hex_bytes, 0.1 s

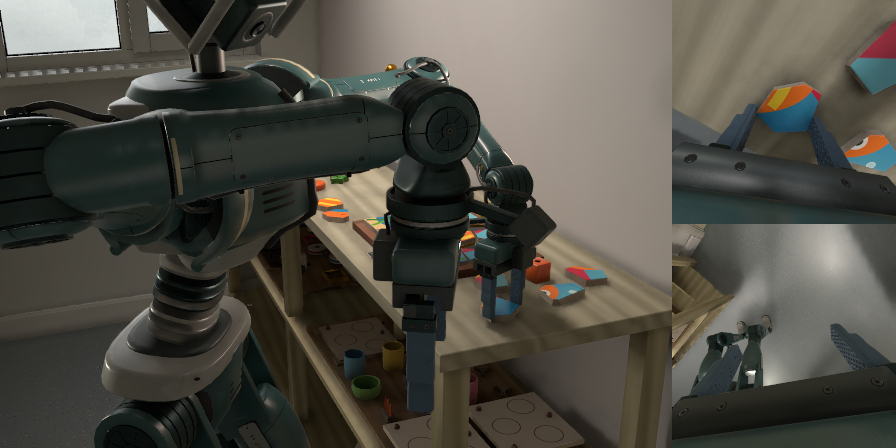R 70 337 598, 0 100 0, -21 0 -98, 110. L 263 573 1194, -1 100 0, 74 1 67, 65. Base. Camera 597, -1 33 94, 100 3 0

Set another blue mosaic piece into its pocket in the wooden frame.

80080080080080080000080780579380080182B6E8800800800
